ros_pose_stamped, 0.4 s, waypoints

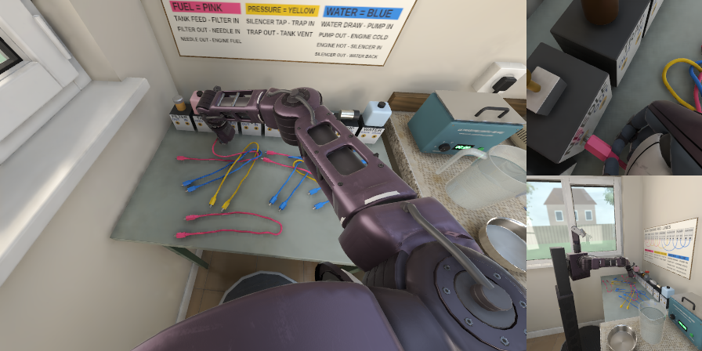R 664 -26 30, 60 42 -69, -26 -71 -66, 0, tips 15 32 90, 16 48 91, 5 37 56, -8 34 51, -17 32 46. Base. Head -18 56. Camera 119 -23 529, 53 -17 -83, -31 -95 0
pose: {position: {x: 0.6641, y: -0.0264, z: 0.0303}, orientation: {x: -0.887, y: 0.236, z: -0.256, w: 0.303}}
gripper: {position: 0.0000}
thumb: {thumb_x: 0.0149, thumb_y: 0.0315, thumb_z: 0.0900}
index: {index_x: 0.0158, index_y: 0.0475, index_z: 0.0915}
middle: {middle_x: 0.0054, middle_y: 0.0367, middle_z: 0.0559}
ring: {ring_x: -0.0078, ring_y: 0.0338, ring_z: 0.0507}
little: {little_x: -0.0173, little_y: 0.0324, little_z: 0.0461}
base: {forward: 0.0000, left: 0.0000, turn_left: 0.000}
head: {pan: -0.311, tilt: 0.981}

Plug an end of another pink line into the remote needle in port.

pose: {position: {x: 0.6668, y: -0.0314, z: 0.0320}, orientation: {x: -0.887, y: 0.236, z: -0.256, w: 0.303}}
thumb: {thumb_x: 0.0158, thumb_y: 0.0402, thumb_z: 0.0854}
index: {index_x: 0.0172, index_y: 0.0389, index_z: 0.0869}
middle: {middle_x: 0.0054, middle_y: 0.0372, middle_z: 0.0535}
ring: {ring_x: -0.0080, ring_y: 0.0348, ring_z: 0.0481}
little: {little_x: -0.0172, little_y: 0.0329, little_z: 0.0441}
